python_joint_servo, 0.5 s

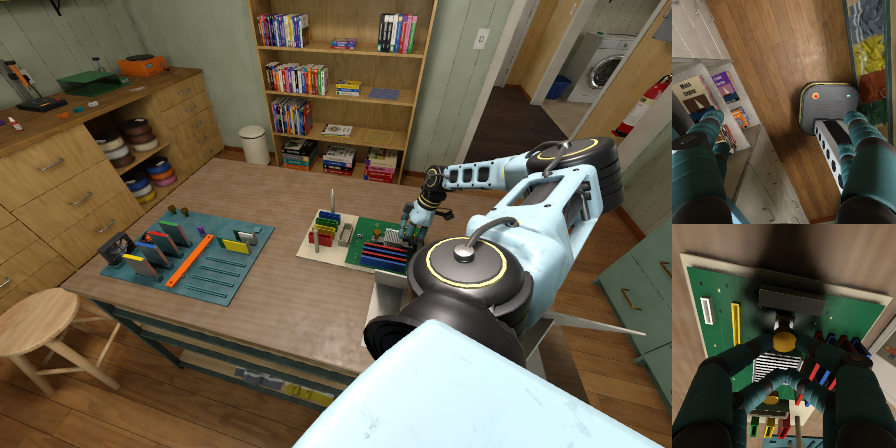R joints 71 111 -109 81 -60 51 15, 232 -648 74, 19 11 -98, -51 86 0, 19, tips 19 -17 131, 19 18 131, -19 7 127, -19 -5 127. L joints 99 104 -96 139 -90 93 -55, 299 356 232, 0 0 -100, 0 -100 0, 112, tips 19 66 131, 19 -66 131, -19 -66 131, -19 66 131. Torso joints 756. Base. Head -55 44. Camera 98 -69 660, 41 -59 -70, -82 -57 0
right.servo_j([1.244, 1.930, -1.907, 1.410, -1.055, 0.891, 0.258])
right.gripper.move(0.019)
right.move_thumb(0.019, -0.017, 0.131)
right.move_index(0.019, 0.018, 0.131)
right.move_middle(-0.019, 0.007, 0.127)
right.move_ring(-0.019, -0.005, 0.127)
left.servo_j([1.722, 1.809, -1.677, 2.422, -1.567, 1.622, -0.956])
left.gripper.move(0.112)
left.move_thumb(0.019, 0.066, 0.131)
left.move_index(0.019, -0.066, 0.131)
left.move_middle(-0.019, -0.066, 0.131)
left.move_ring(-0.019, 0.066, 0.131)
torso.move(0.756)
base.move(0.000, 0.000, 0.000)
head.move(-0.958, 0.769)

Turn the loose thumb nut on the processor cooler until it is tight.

right.servo_j([0.915, 1.969, -1.710, 1.607, -1.368, 0.613, 1.868])
right.gripper.move(0.004)
right.move_thumb(0.018, -0.003, 0.126)
right.move_index(0.020, -0.003, 0.123)
right.move_middle(-0.019, -0.001, 0.123)
right.move_ring(-0.019, 0.002, 0.124)
left.servo_j([1.721, 1.810, -1.677, 2.421, -1.567, 1.621, -0.958])
